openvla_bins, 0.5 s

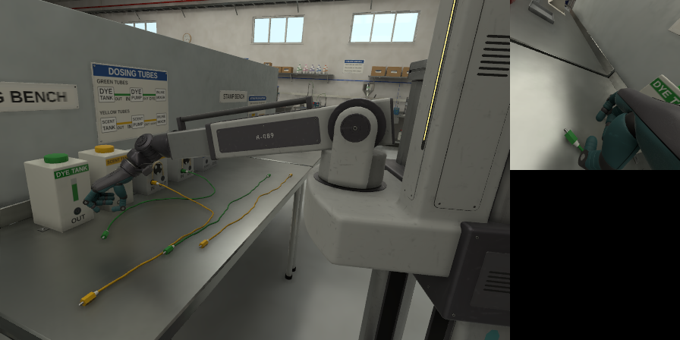R -438 126 831, -15 97 18, -87 -4 -49, 12, tips 18 26 104, 18 69 105, 6 36 87, -9 31 79, -18 32 70. Base. Camera 443, 6 -96 -27

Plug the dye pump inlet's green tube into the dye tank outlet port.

127 136 140 97 171 107 34 128 129 128 128 128 128 128 128 128 128 128 127 128 128 128 128 128 128
